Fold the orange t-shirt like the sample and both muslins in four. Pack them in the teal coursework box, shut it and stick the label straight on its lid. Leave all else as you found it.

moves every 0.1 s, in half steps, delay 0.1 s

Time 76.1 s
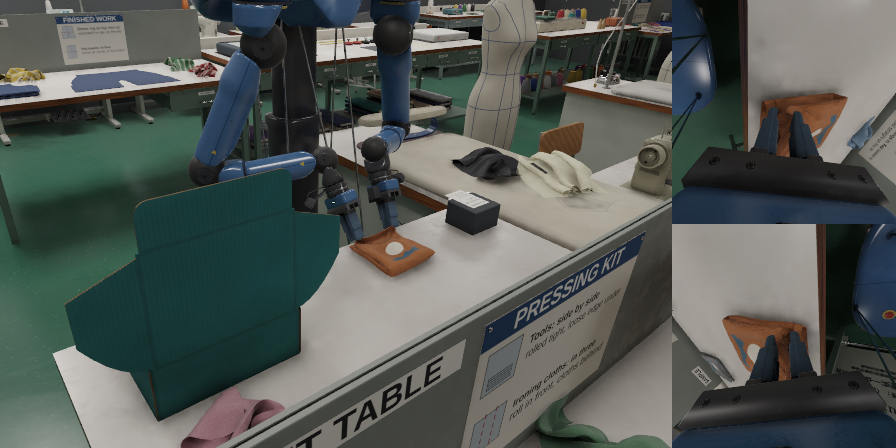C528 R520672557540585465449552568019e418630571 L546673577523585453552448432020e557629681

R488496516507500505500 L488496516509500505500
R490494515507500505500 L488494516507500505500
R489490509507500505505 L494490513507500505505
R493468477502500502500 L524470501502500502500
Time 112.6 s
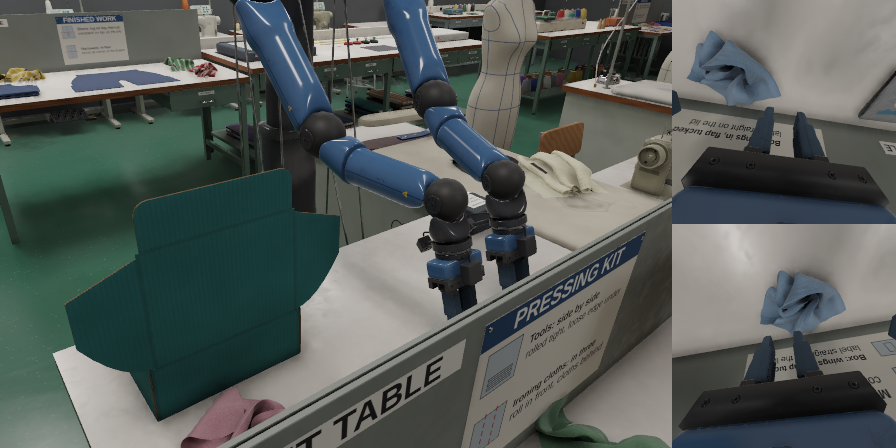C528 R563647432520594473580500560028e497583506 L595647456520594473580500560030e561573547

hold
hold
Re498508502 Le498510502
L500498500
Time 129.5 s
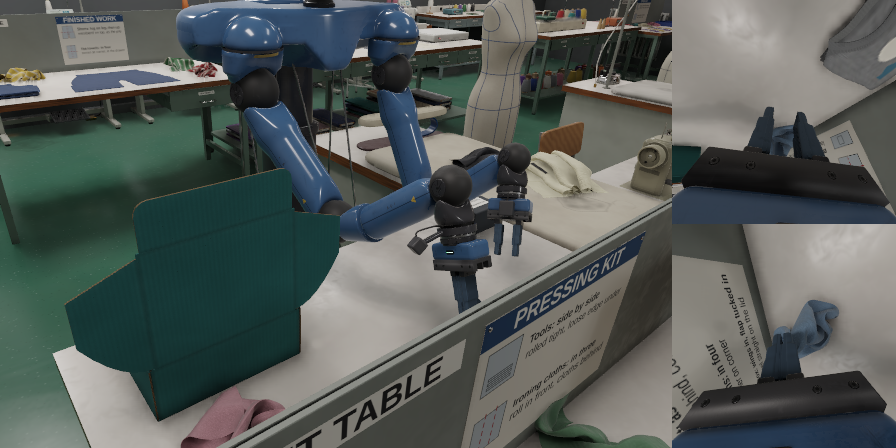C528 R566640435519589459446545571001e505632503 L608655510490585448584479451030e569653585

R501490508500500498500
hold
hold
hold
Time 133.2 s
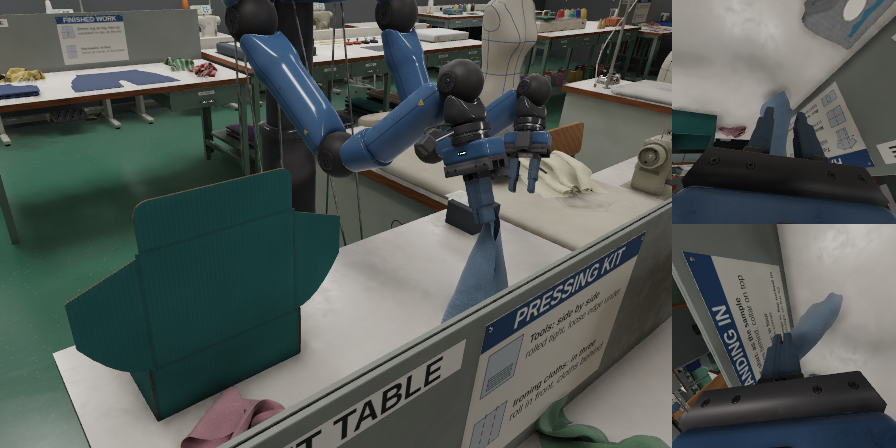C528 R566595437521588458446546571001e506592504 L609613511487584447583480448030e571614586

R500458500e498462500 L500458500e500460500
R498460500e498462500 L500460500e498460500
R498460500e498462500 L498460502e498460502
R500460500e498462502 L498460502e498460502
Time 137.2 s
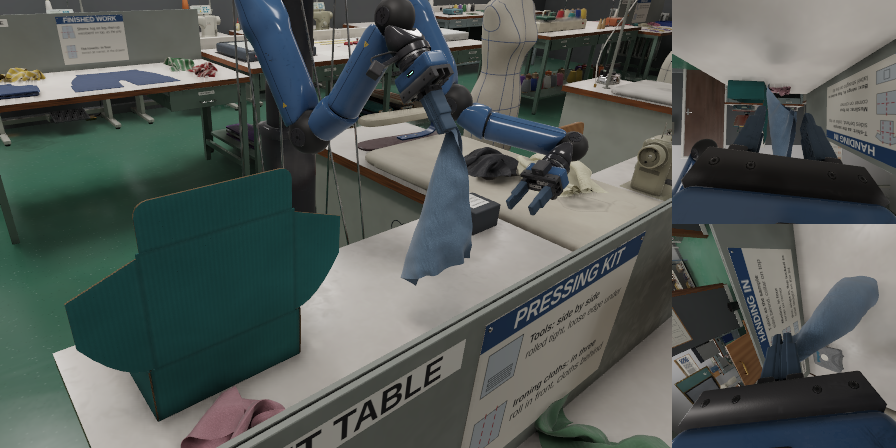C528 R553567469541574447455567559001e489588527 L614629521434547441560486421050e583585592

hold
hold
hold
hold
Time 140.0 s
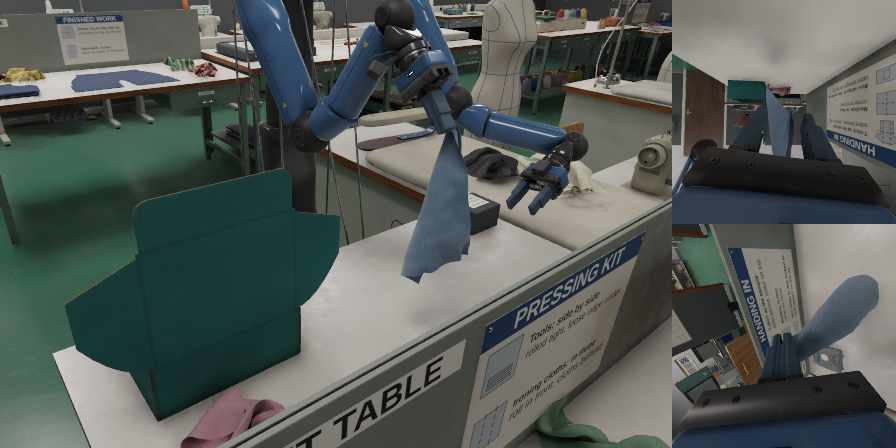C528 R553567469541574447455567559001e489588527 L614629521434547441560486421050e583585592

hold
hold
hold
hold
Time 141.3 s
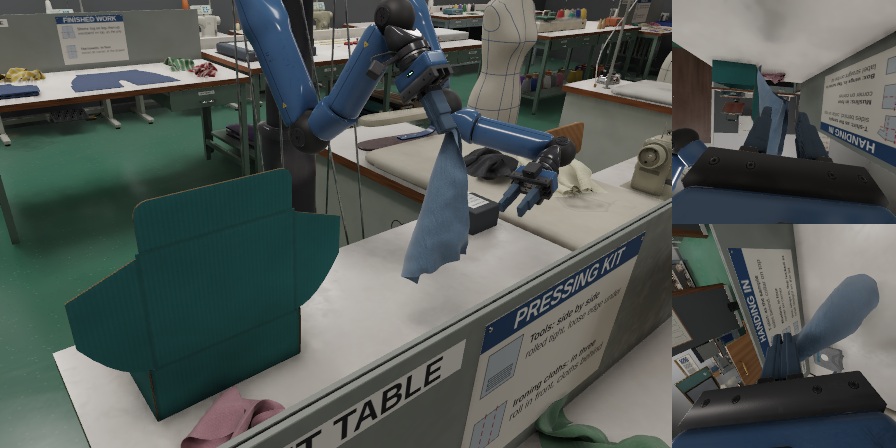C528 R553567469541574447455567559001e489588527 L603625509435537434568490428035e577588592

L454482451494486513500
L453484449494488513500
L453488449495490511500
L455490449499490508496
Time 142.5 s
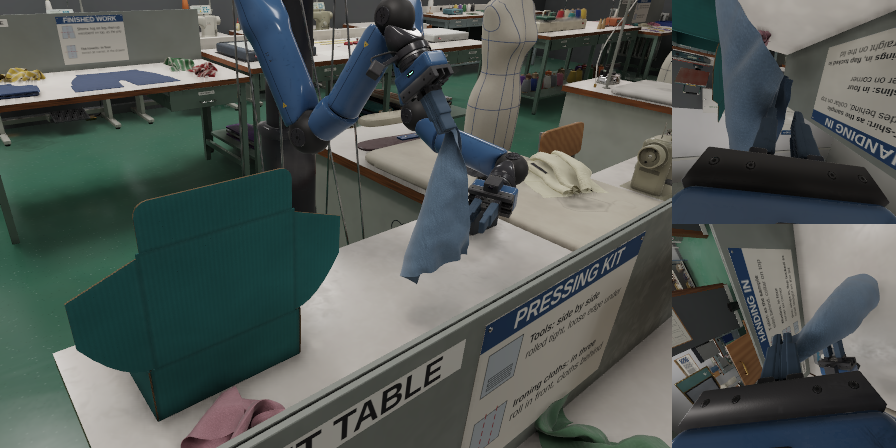C528 R553567469541574447455567559001e489588527 L573618476446521418584500445022e560592589

hold
L500500502
hold
hold
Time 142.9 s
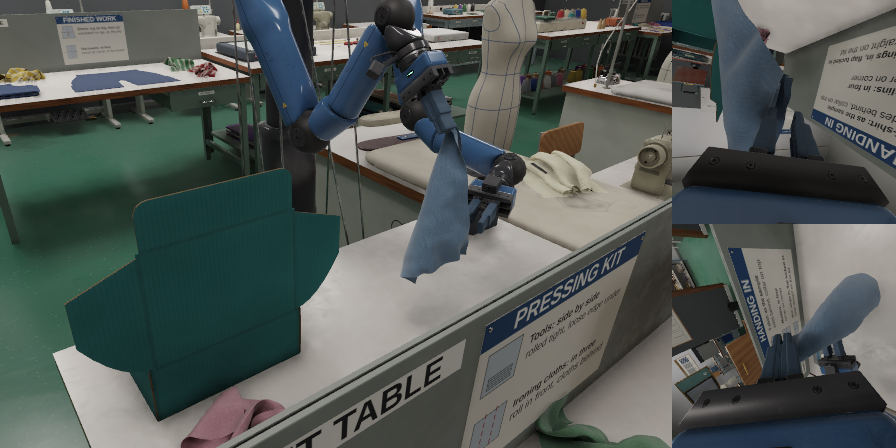C528 R553567469541574447455567559001e489588527 L573618476447521418584500446022e559592589

L502526500
L502548502
L502544502
L500528500
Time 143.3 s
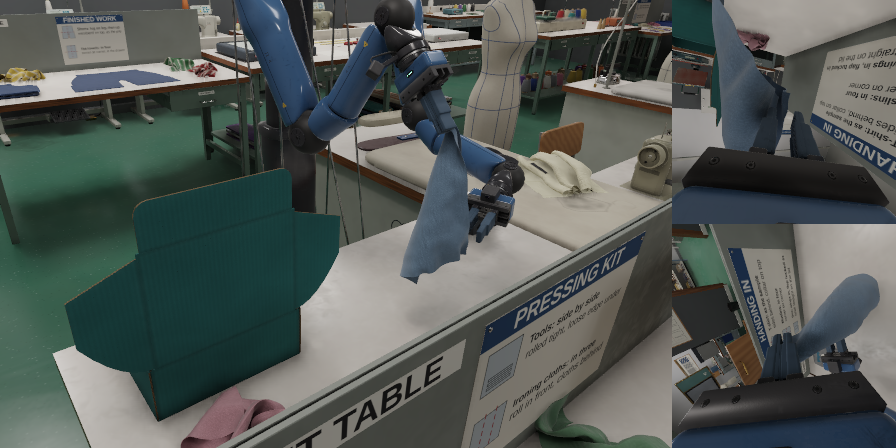C528 R553567469541574447455567559001e489588527 L573625476447521418584500446022e560592588

L498522498
L498518496
L498510498
hold
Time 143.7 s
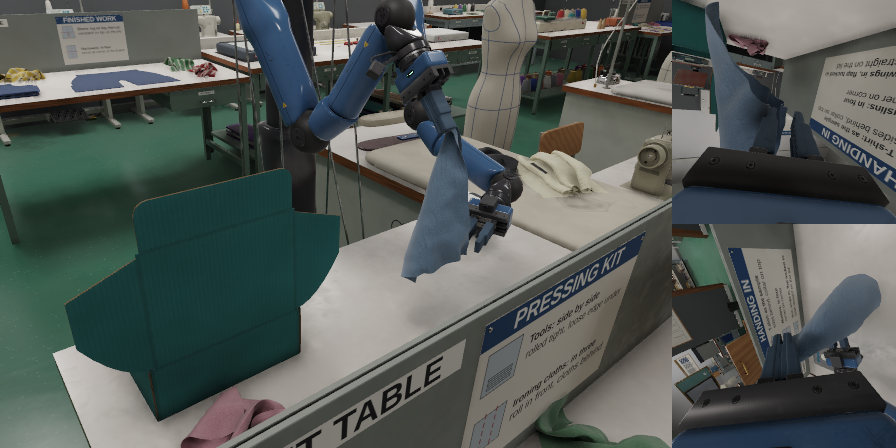C528 R553567469541574447455567559001e489588527 L573629475447521418584500446022e561591586

hold
L500500500
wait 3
L495500493
L488502483
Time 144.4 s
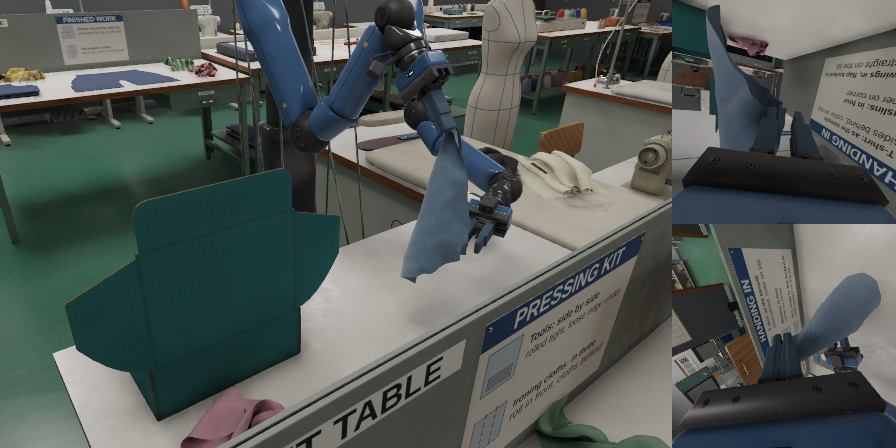C528 R553567469541574447455567559001e489588527 L573630475447521418584500446022e562591586

L487504477
L487504477
L487502479
L487502479
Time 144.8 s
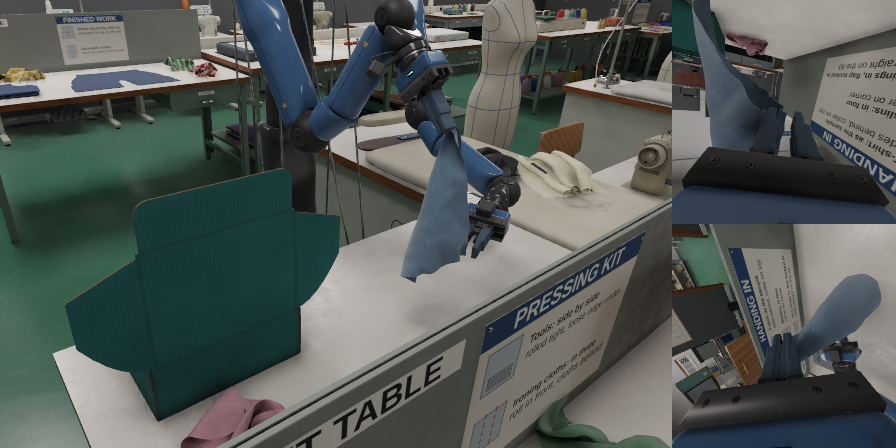C528 R553567469541574447455567559001e489588527 L571630471447521418584500446022e562589582

L487504479
L488502481
L493500489
L498500496
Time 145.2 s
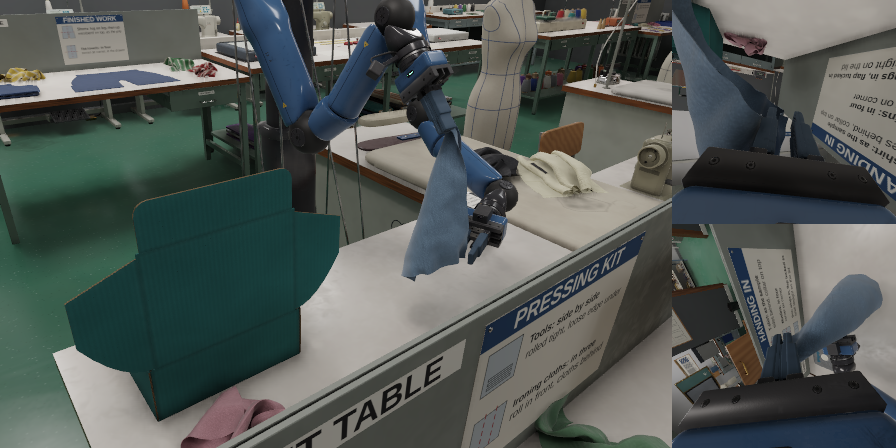C528 R553567469541574447455567559001e489588527 L568631467447521418584500446022e562588579

hold
L500500502500500500494
hold
L500498500
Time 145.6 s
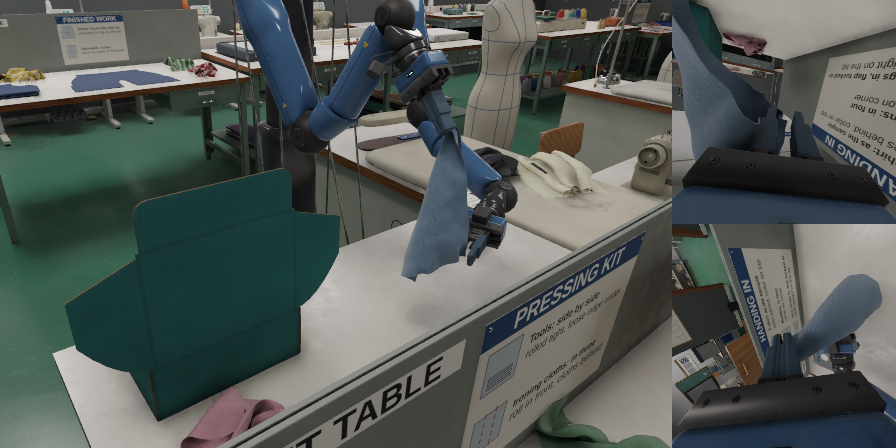C528 R553567469541574447455567559001e489588527 L568631466447521418584500446022e562588578

hold
hold
L500500500500500500495
hold
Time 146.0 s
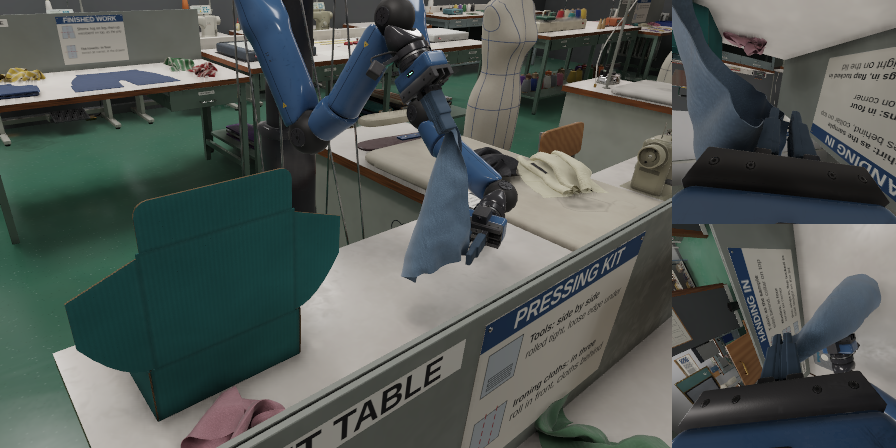C528 R553567469541574447455567559001e489588527 L568631466447521418584500446016e562588578

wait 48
L498500500500500500496
hold
hold
hold
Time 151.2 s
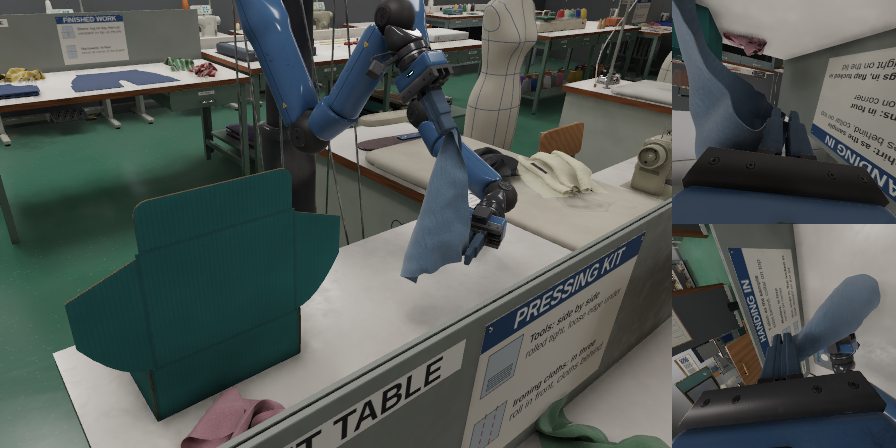C528 R553567469541574447455567559001e489588527 L568631466447521418584500446011e562588578

hold
hold
L500498502500500500495
hold
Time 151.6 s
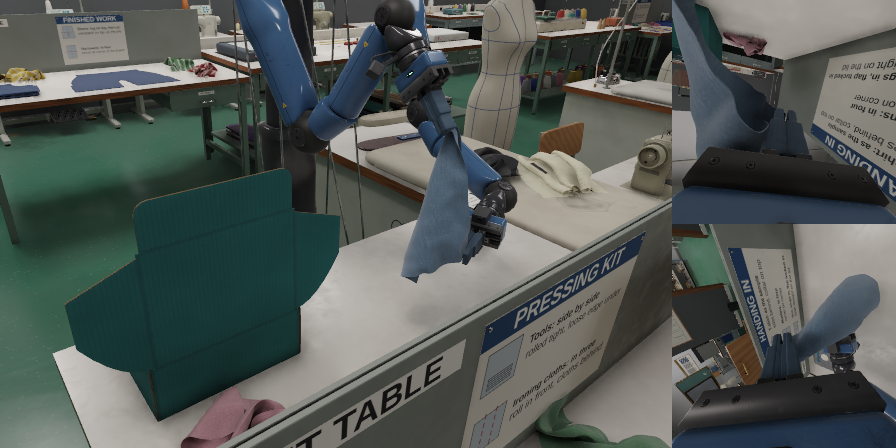C528 R553567469541574447455567559001e489588527 L568631466447521418584500446005e562588578

hold
L500500500
hold
hold
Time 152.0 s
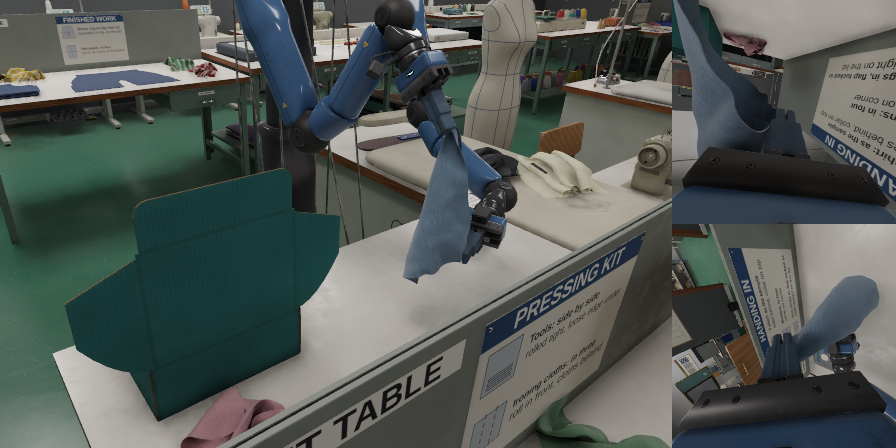C528 R553567469541574447455567559001e489588527 L568631466447521418584500446002e562588578

hold
hold
hold
hold
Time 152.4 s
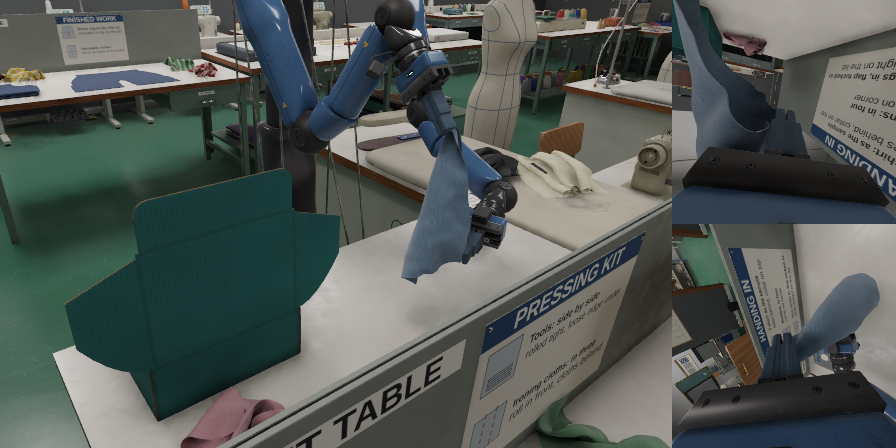C528 R553567469541574447455567559001e489588527 L568631466447521418584500446002e562588578

hold
R500506502498496502500 L520496518507504489500
R500514502497492504500 L543494537513508478500
R500516502495492505500 L552494546517510476500
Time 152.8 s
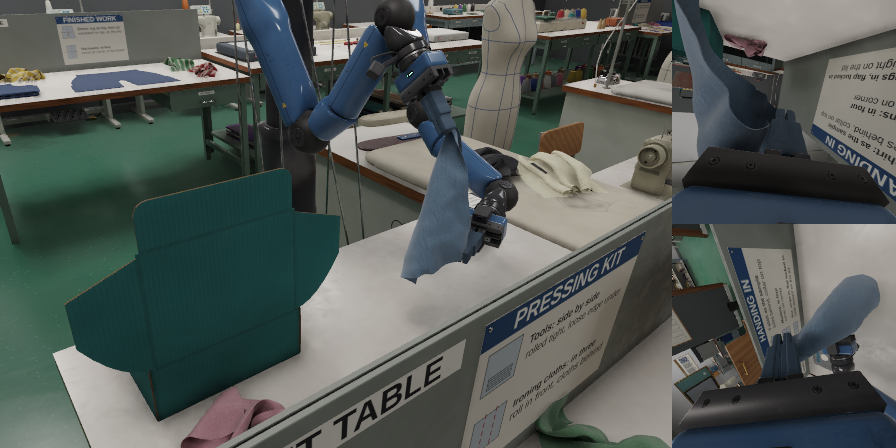C528 R553568469541574447454567558001e489588527 L569631467447524419583498445002e563588579

R498516502495492505500 L550494546515510476500
R495516505497490506500 L539488539513508476500
R493516507500490504500 L527484535513506478500
R491518507502490504500 L518484534513506478500
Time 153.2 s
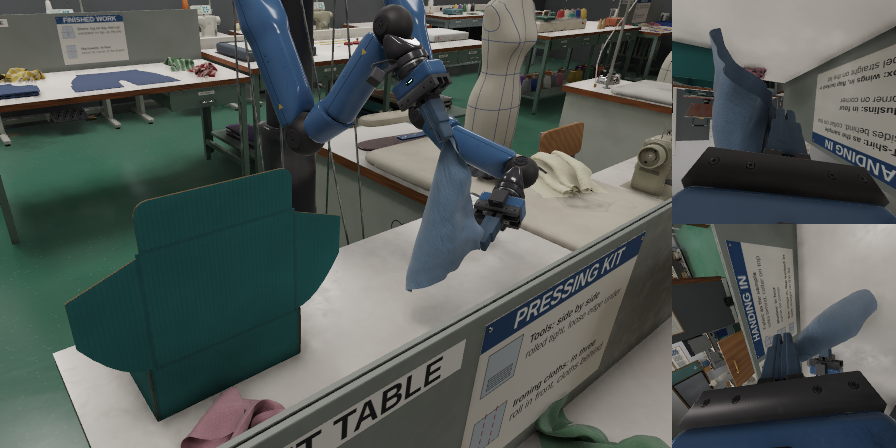C528 R553572469541574447447567553001e486590529 L580629477448543426578490439002e564589584

R489516507502490504500 L518482532511506478500
R489516507502490504500 L518482532512504480500
R491516507501490506500 L520482534512504480500
R493516509501490506500 L520482534511506478500
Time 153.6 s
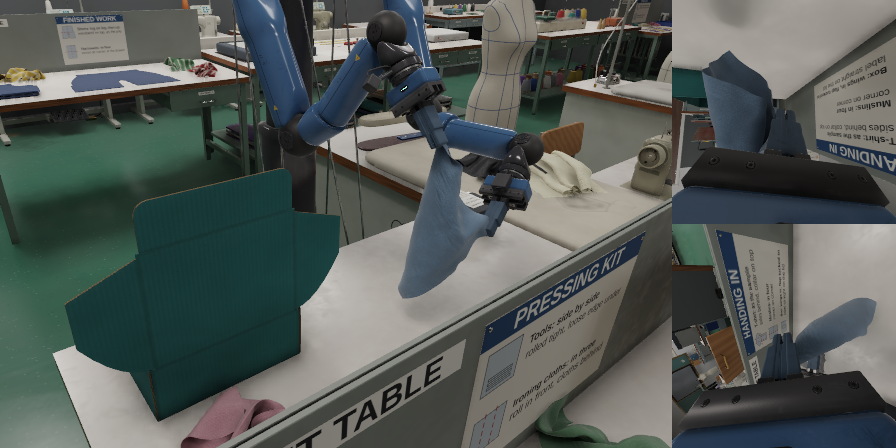C528 R551575471543576452442564550001e483591530 L584626484453557433574484435002e563591587

R491516509502490504500 L520482534511506478500
R487520512502490504500 L515478538511504476500
R484524514504488503500 L507474541509502475500
R484524518504488503500 L503472544509502475500
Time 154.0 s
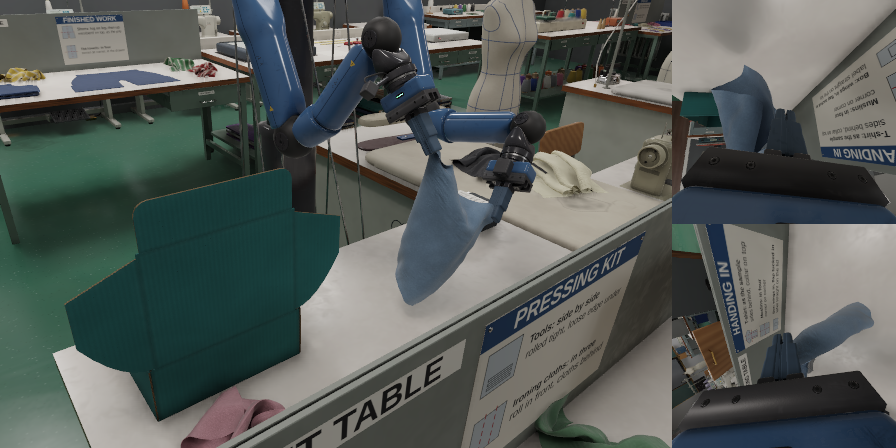C528 R549580473543579456436561546001e480592531 L589621492462570440569477431002e561592590

R484524518504488503500 L505472544509502473500
R484524518504488503500 L507472543509502473500
R484526518504488503500 L505472544509500475500
R486524516504488503500 L507470543509500473500
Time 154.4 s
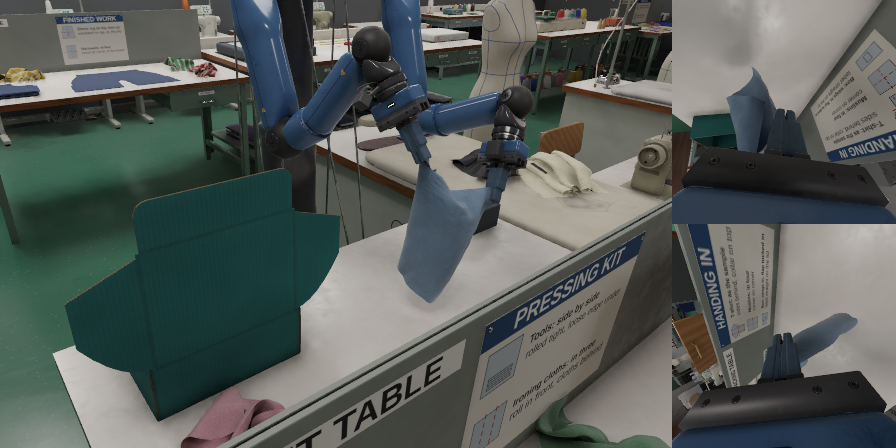C528 R545585477545581463430558542001e475594534 L590615502477580445562469428002e557594594

R484524516505488505500 L505470544509502473500
R481526523504486503500 L498470547509498475500
R477528529506486501500 L488472552511492476500
R476526531508488501500 L483470555511488476500
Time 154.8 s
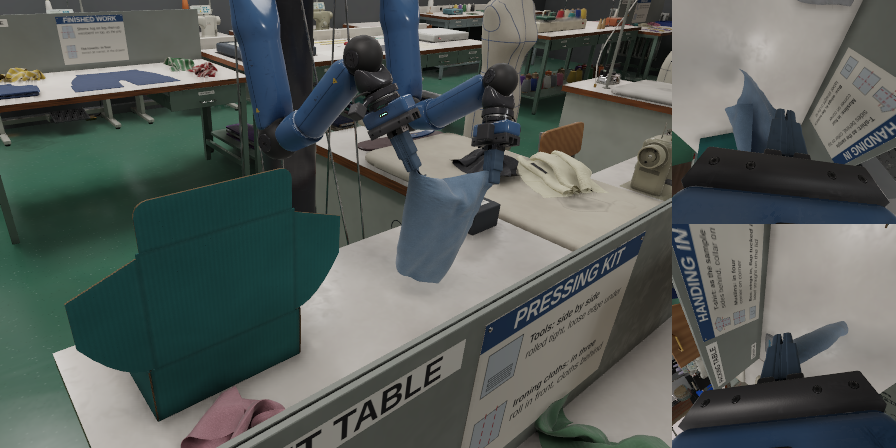C528 R542591481546584470425555537001e470595537 L591609512494587450556462426002e553595599

R476526531508488503500 L483470557511488476500
R476528531508488503500 L485470556509490477500
R479526529508488501500 L486472550509490479500
R488516518 L492482529506494487500
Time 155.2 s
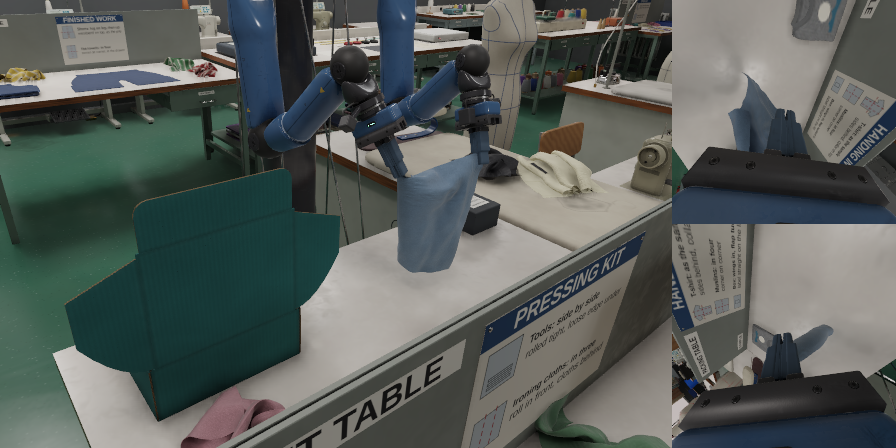C528 R536597487547586480421551533001e463597542 L587602525515589458555457428002e547597605

hold
L502502500
hold
hold
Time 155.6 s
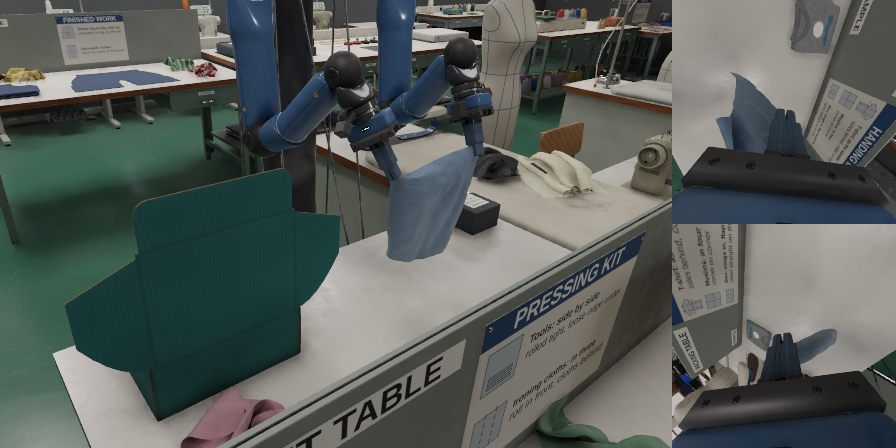C528 R535599490548586483420551532001e461597544 L586600528521590461554456428002e546597607

hold
hold
hold
hold
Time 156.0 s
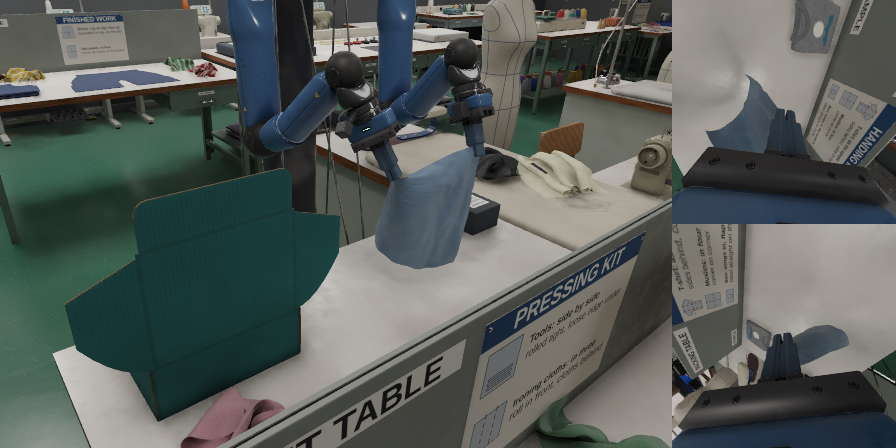C528 R535599490548586483420551532001e461597544 L586600528521590461554456428002e546597607

hold
hold
hold
hold
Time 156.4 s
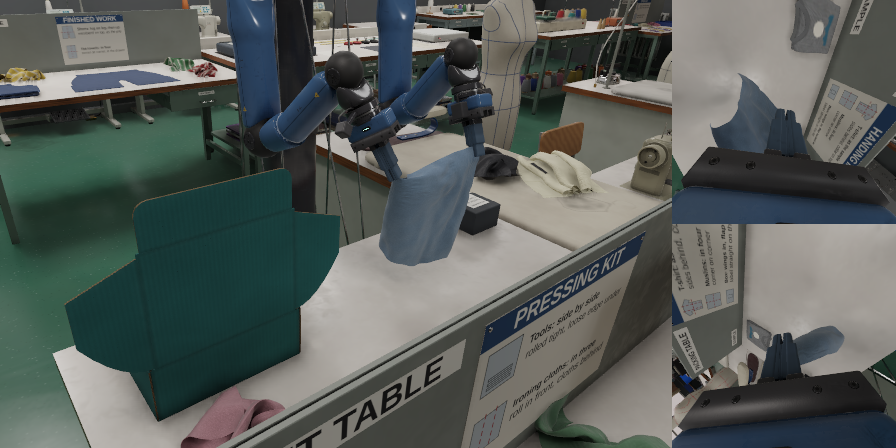C528 R535599490548586483420551532001e461597544 L586600528521590461554456428002e546597607

hold
hold
hold
hold
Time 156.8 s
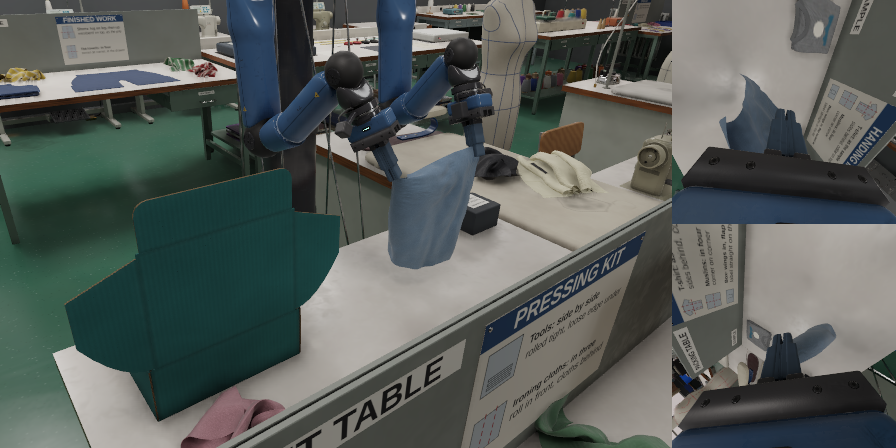C528 R535599490548586483420551532001e461597544 L586600528521590461554456428002e546597607

hold
hold
hold
hold
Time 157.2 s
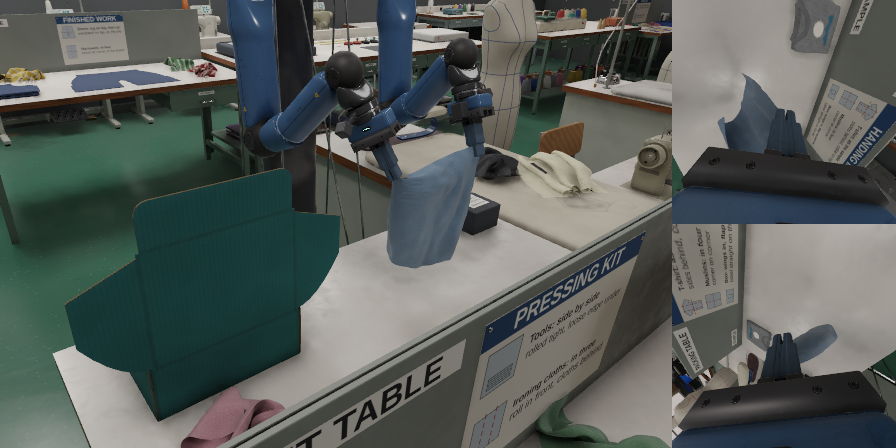C528 R535599490548586483420551532001e461597544 L586600528521590461554456428002e546597607

hold
hold
hold
hold
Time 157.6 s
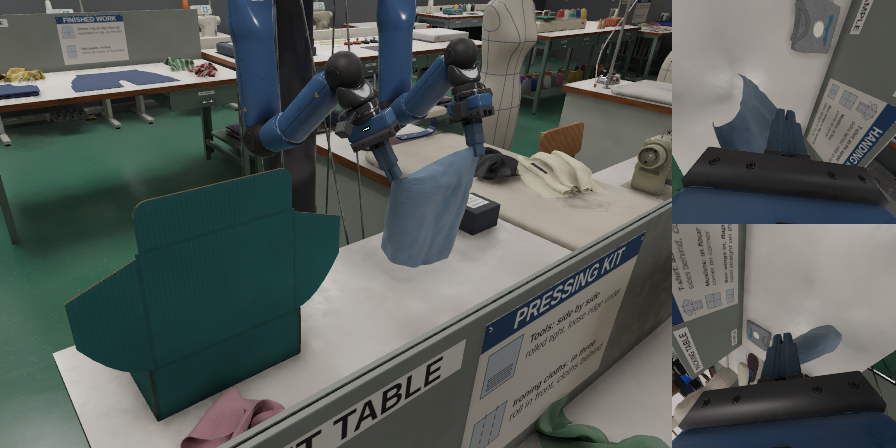C528 R535599490548586483420551532001e461597544 L586600528521590461554456428002e546597607

hold
hold
hold
hold
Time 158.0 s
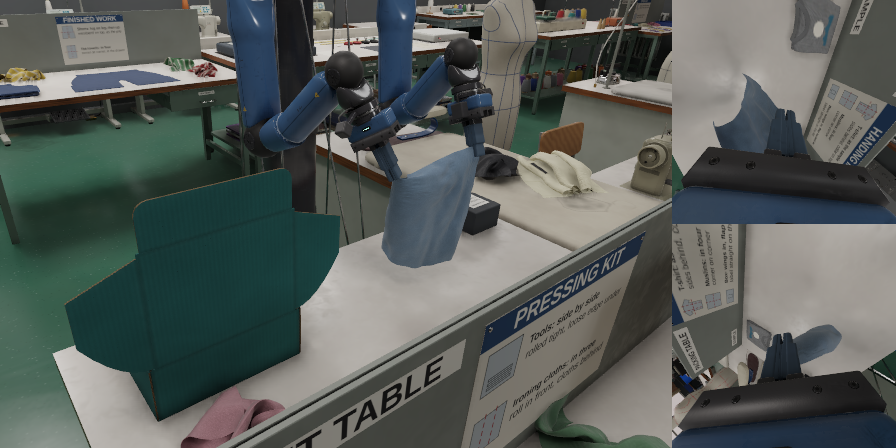C528 R535599490548586483420551532001e461597544 L586600528521590461554456428002e546597607

hold
hold
hold
hold
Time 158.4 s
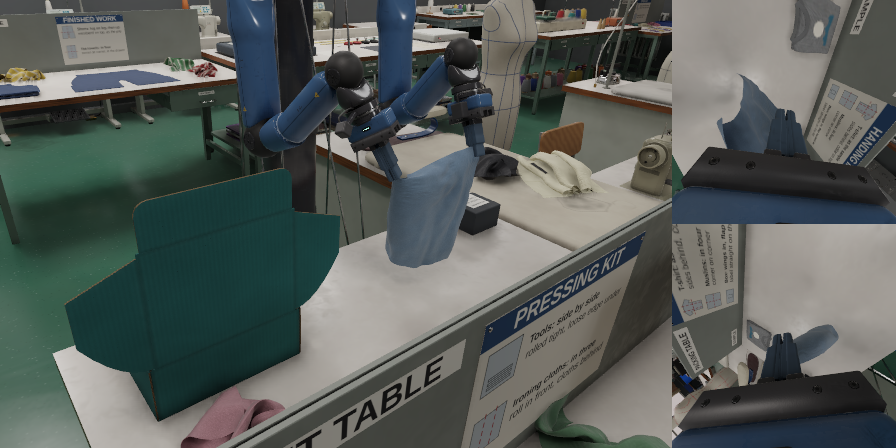C528 R535599490548586483420551532001e461597544 L586600528521590461554456428002e546597607

hold
hold
hold
hold
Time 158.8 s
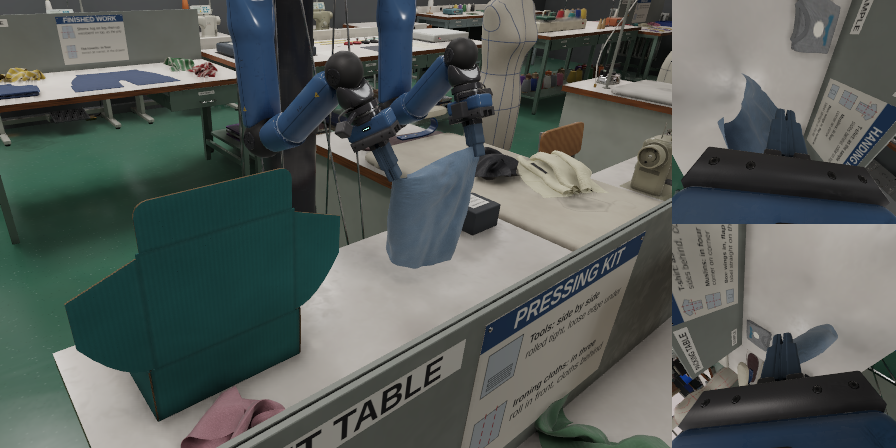C528 R535599490548586483420551532001e461597544 L586600528521590461554456428002e546597607

hold
hold
hold
hold
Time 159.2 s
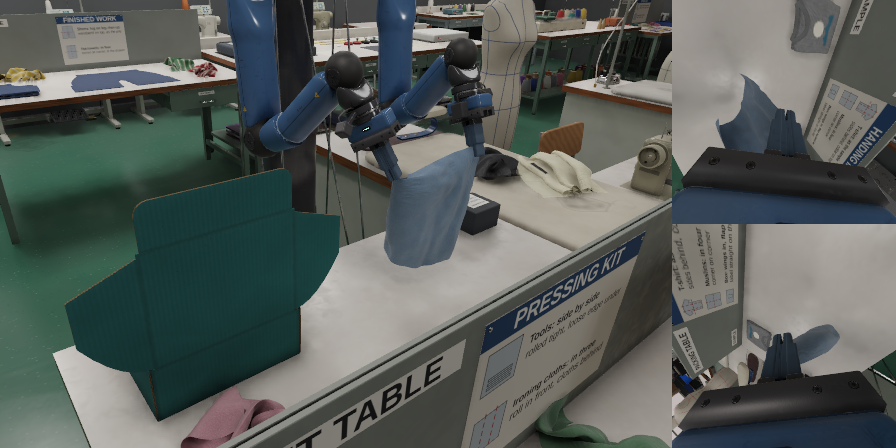C528 R535599490548586483420551532001e461597544 L586600528521590461554456428002e546597607

hold
hold
hold
hold
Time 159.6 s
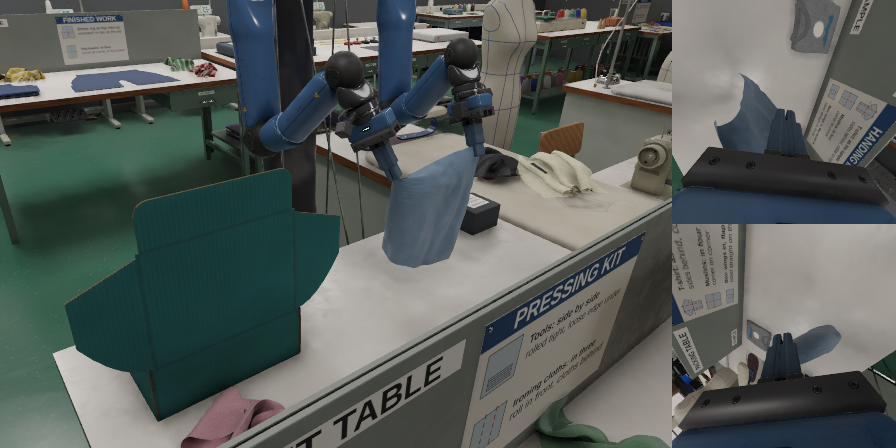C528 R535599490548586483420551532001e461597544 L586600528521590461554456428002e546597607

hold
hold
hold
hold
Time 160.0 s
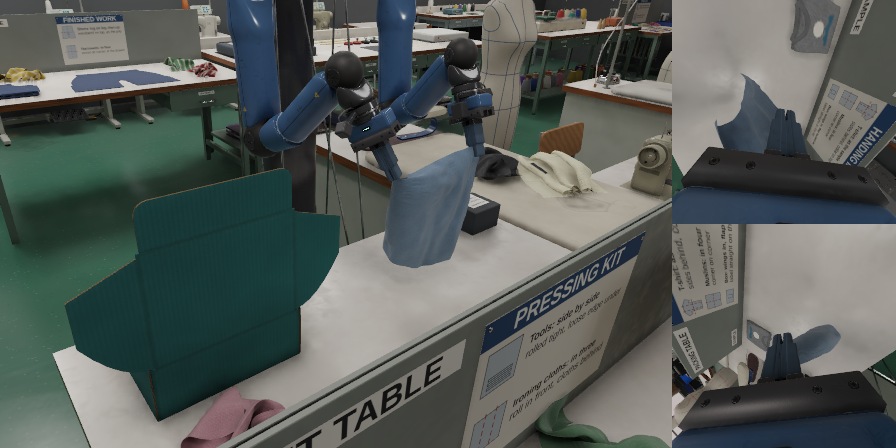C528 R535599490548586483420551532001e461597544 L586600528521590461554456428002e546597607

hold
hold
hold
hold
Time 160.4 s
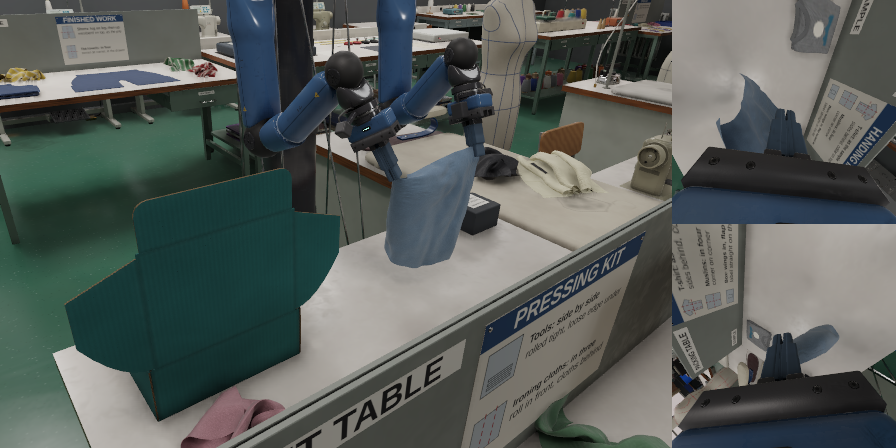C528 R535599490548586483420551532001e461597544 L586600528521590461554456428002e546597607

hold
hold
R498500500491492495500 L500500500
R498502500481484490500 L500502500
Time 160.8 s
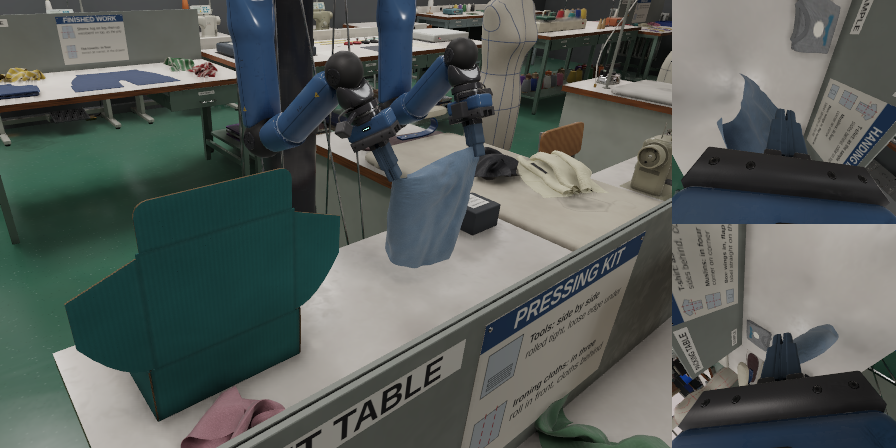C528 R535599490548586483420551532001e461597544 L586600528521590461554456428002e546597607

R498502500478482489500 L500502500
R498500500478482489500 L500502500
R496500500478484489500 L502502500498502500500
R498502500478484487500 L502502500
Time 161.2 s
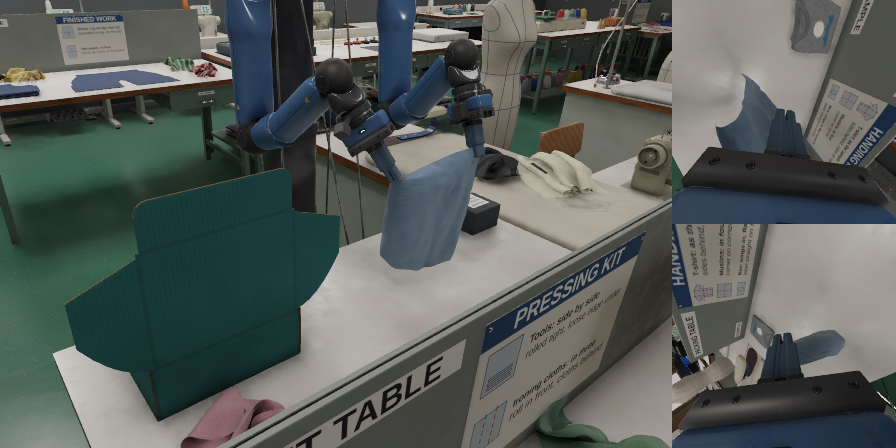C528 R534600490557579478421560513001e455597550 L586600528521590461554456428002e546597607

R500502500478482487500 L502502500498500502500
R498502500478482489500 L502504500
R496502500478482489500
R498502500478482489500 L500502500
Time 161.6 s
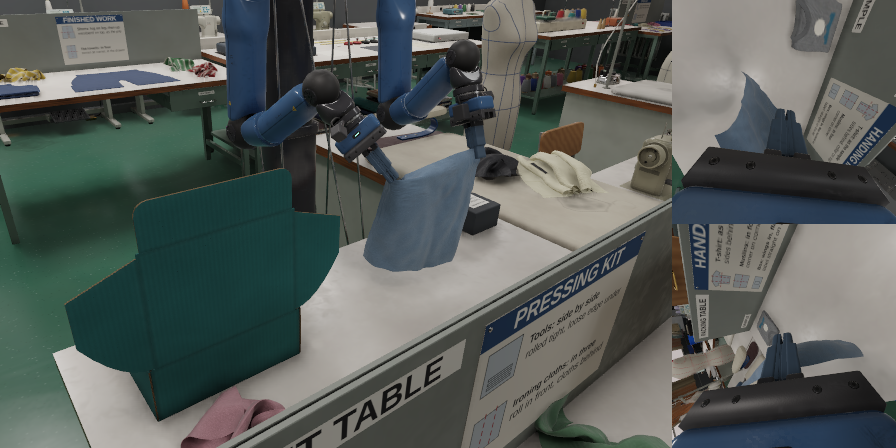C528 R534600490567569474427568493001e448597558 L587601528519589460554456429002e545597608

R498500500478484489500 L502502498500502500500
R498500502478484487500 L502502498
R498500502478482487500 L502502500498500502500
R496500502478484489500 L502504500
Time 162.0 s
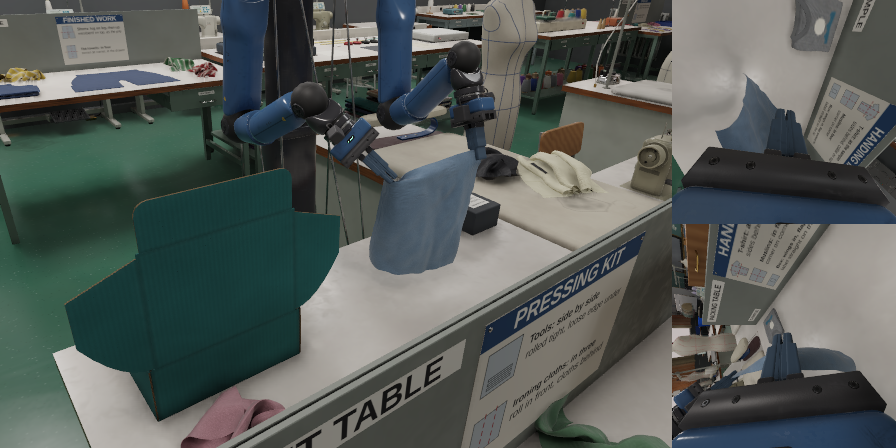C528 R534600490576558472435571472001e444595565 L587602528519590460554456428002e546597608

R498500502487490494500 L500502500
hold
hold
hold
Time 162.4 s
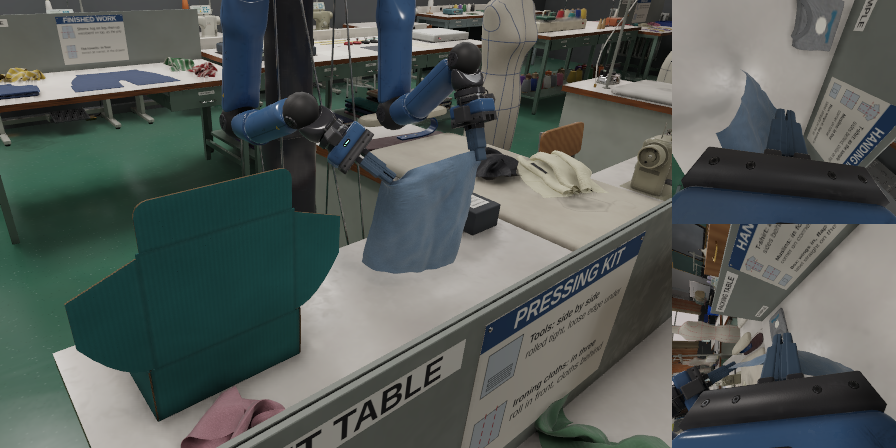C528 R533600490581552473442571460001e442594569 L587602528518589459555456429002e545597608

hold
hold
hold
hold
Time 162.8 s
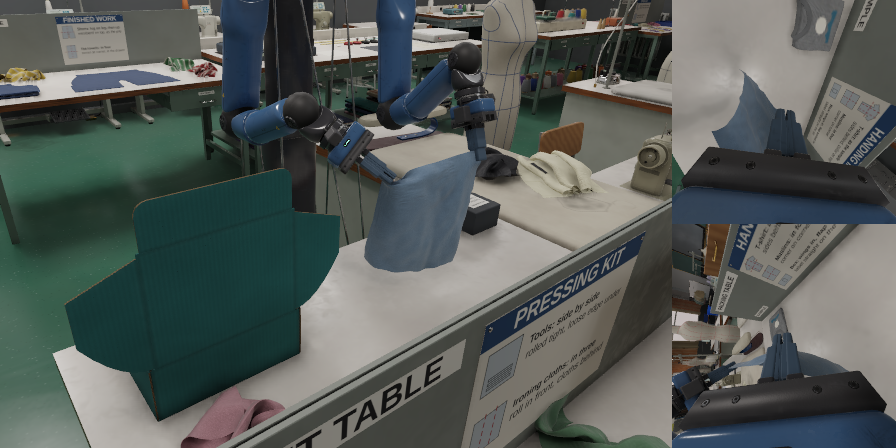C528 R533600490581552473442571460001e442594569 L587602528518589459555456429002e545597608

hold
hold
hold
hold
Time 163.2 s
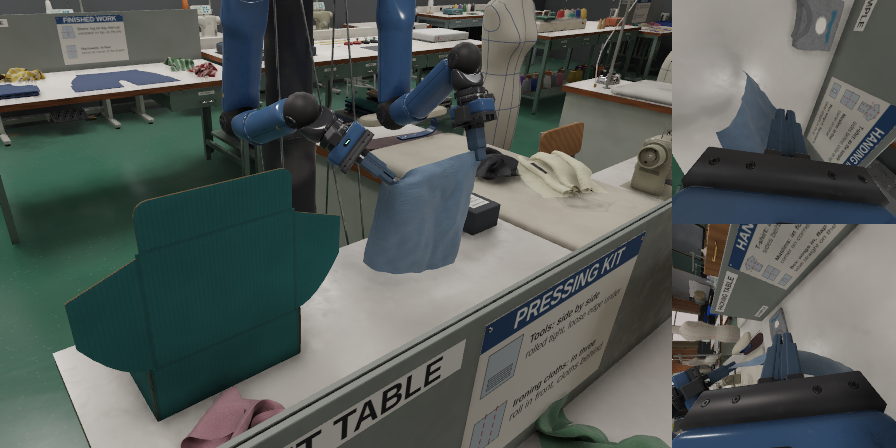C528 R533600490581552473442571460001e442594569 L587602528518589459555456429002e545597608

hold
hold
hold
hold
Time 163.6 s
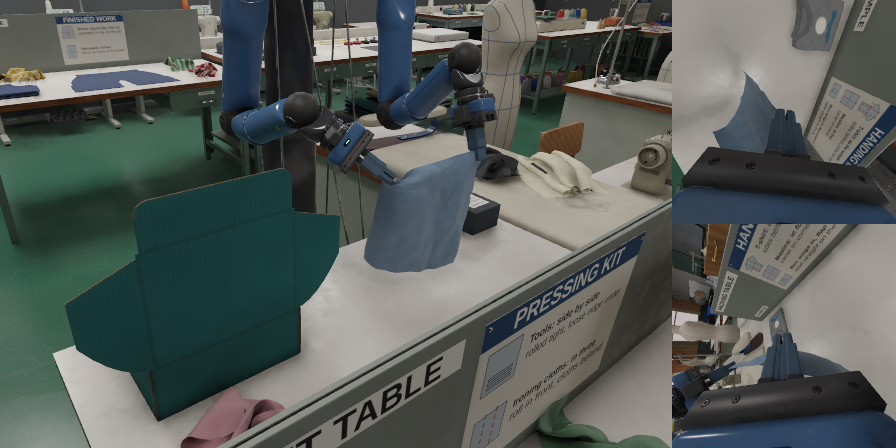C528 R533600490581552473442571460001e442594569 L587602528518589459555456429002e545597608

hold
hold
hold
hold
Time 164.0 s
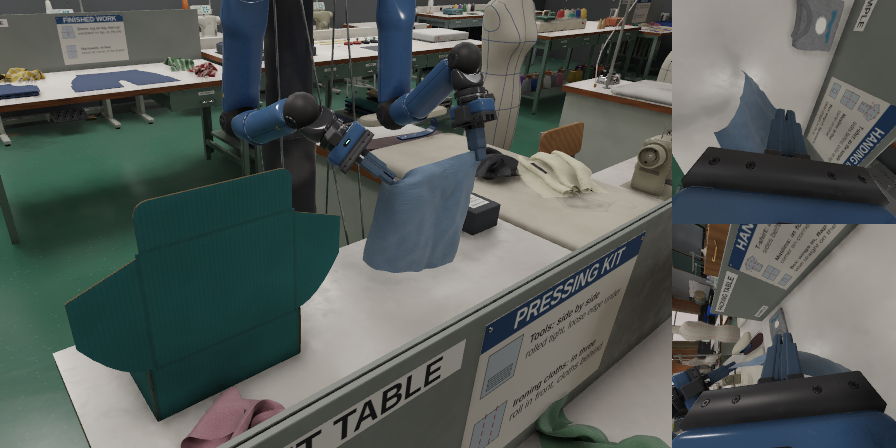C528 R533600490581552473442571460001e442594569 L587602528518589459555456429002e545597608

hold
hold
hold
hold
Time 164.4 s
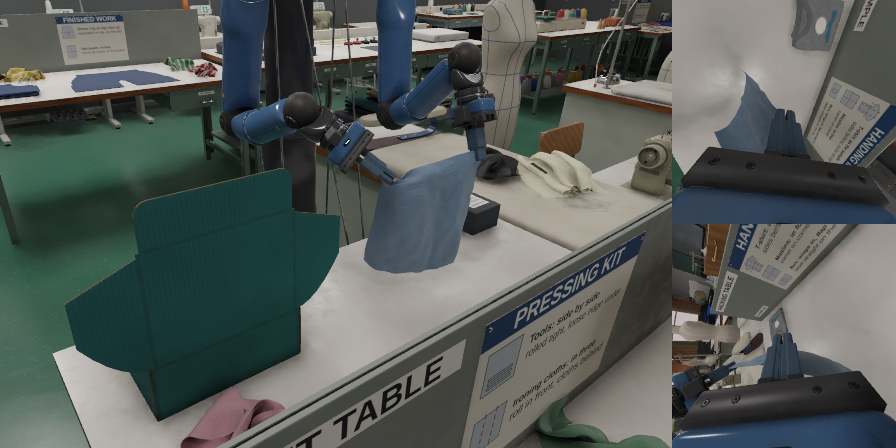C528 R533600490581552473442571460001e442594569 L587602528518589459555456429002e545597608

L500500498500502500500
R494500499498500500500 L502500488500506500500
R490502497 L503500475500512500500
R487502496 L502500468500516500500
R485502496500502502500 L503502461500518500500
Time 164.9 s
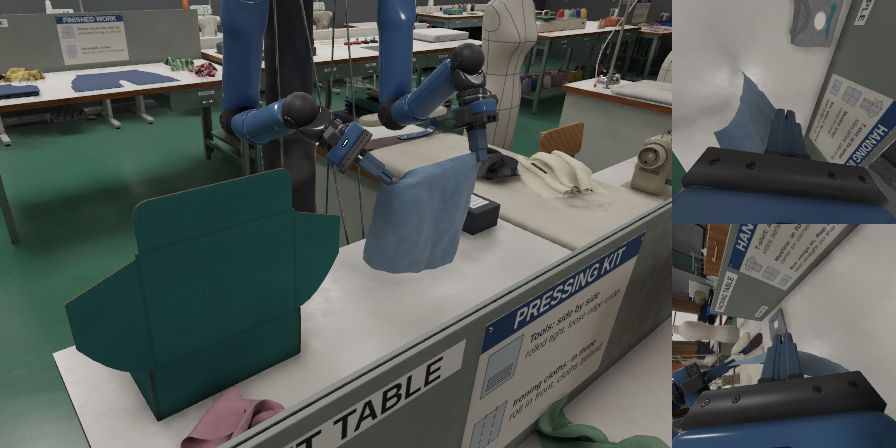C528 R532601490581552473442571460001e442594569 L588602525516590458551457426002e547597606

R485502496498502502500 L503502457500520498500
R485502496498502502500 L500502454500520500500
R483502496498502502500 L500500450500522500500
R483502496498502502500 L499500446500524500500
